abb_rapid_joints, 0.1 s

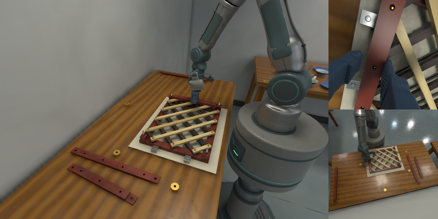R joints 44 24 131 14 28 -34, 330 -247 61, 4 12 -99, 38 91 13, 37. Torso joints 202. Base. Camera 522 604 576, -3 -83 -56, -100 2 2
MoveAbsJ [43.8,24.4,130.8,14.2,28.2,-33.7], vmax, fine, tool0;
g_MoveTo 37.4;
Set_torso [202.1];
Set_base [0.0,0.0,0.0];

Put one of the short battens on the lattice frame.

MoveAbsJ [43.8,23.9,130.7,13.9,28.8,-33.4], vmax, fine, tool0;
g_MoveTo 44.3;
